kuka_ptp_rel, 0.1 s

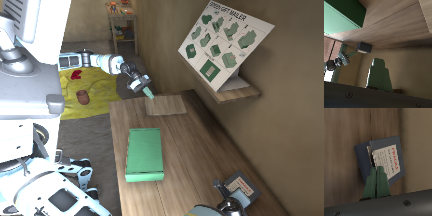R joints 107 64 -108 62 -45 28 -127, 650 -541 879, 69 22 -69, 70 4 71, 0. L joints 90 41 -71 102 -95 40 -14, 566 47 976, 33 -77 -54, 92 40 -1, 0. Torso joints 433. Base. Camera 253 -570 1553, 39 61 -69, 87 -48 6

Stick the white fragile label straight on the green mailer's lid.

R: PTP_REL {A1 0.25, A2 -0.09, A3 -0.10, A4 -0.06, A5 -0.21, A6 0.16, A7 0.29}
R: GRIP(0.0)
L: PTP_REL {A1 -0.02, A2 -0.05, A3 0.01, A4 -0.15, A5 0.13, A6 0.00, A7 -0.16}
